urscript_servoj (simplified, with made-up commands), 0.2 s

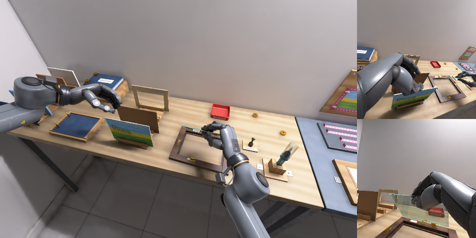R joints -19 11 -21 116 -47 1 85, 524 -96 985, 68 59 -43, 66 -24 72, 0, tips 17 39 123, 24 52 124, 6 51 124, -13 50 121. L joints 45 85 -63 91 -20 42 157, 578 223 1056, -20 -78 -59, -97 24 0, 24, tips 17 -27 123, 25 -67 124, 6 -67 124, -14 -67 121. Torso joints 677. Base. Head 0 45. Camera 131 0 1435, 71 0 -70, 0 -100 0
right: servoj([-0.3354, 0.1971, -0.3686, 2.0187, -0.8152, 0.0243, 1.4760])
right: rq_move(255)
right: set_thumb([0.017, 0.039, 0.123])
right: set_index([0.024, 0.052, 0.124])
right: set_middle([0.006, 0.051, 0.124])
right: set_ring([-0.013, 0.050, 0.121])
left: servoj([0.7832, 1.4857, -1.0914, 1.5824, -0.3413, 0.7319, 2.7400])
left: rq_move(192)
left: set_thumb([0.017, -0.027, 0.123])
left: set_index([0.025, -0.067, 0.124])
left: set_middle([0.006, -0.067, 0.124])
left: set_ring([-0.014, -0.067, 0.121])
set_torso([0.677])
set_base([0.000, 0.000, 0.0000])
set_head([0.0008, 0.7808])

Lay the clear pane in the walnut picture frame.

right: servoj([-0.3639, 0.1630, -0.3510, 2.0134, -0.8250, 0.0750, 1.4473])
right: set_thumb([0.021, 0.067, 0.110])
right: set_index([0.023, 0.037, 0.117])
right: set_middle([0.006, 0.043, 0.120])
right: set_ring([-0.013, 0.047, 0.119])
left: servoj([0.7842, 1.4854, -1.0920, 1.5832, -0.3427, 0.7303, 2.7415])
left: rq_move(190)
left: set_ring([-0.015, -0.067, 0.121])
set_base([0.000, 0.000, 0.0004])
set_head([0.0024, 0.7801])
